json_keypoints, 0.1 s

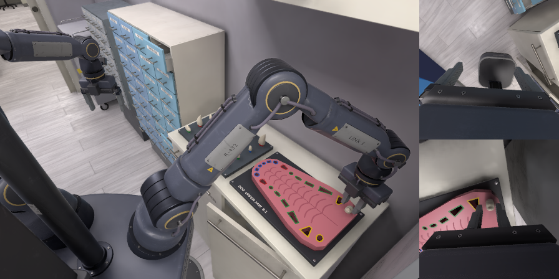R 173 -686 840, 0 0 -100, -86 -52 0, 27. L 456 133 955, 0 0 -100, 0 -100 0, 110. Base. Camera -257 -352 1454, 74 11 -66, 11 -99 -4
{"right": {"points": [172.4, -685.4, 960.1, 193.1, -673.6, 840.2, 152.7, -698.1, 840.1]}, "left": {"points": [456.4, 132.9, 1074.9, 456.2, 68.0, 954.8, 456.3, 198.0, 954.9]}, "base": [0.0, 0.0, 0.000]}

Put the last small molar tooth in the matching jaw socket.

{"right": {"points": [186.2, -661.7, 977.1, 210.5, -650.5, 857.1, 162.5, -673.6, 857.0]}, "left": {"points": [456.0, 132.9, 1074.7, 455.9, 67.8, 954.8, 456.0, 197.8, 954.7]}, "base": [0.0, 0.1, 0.000]}
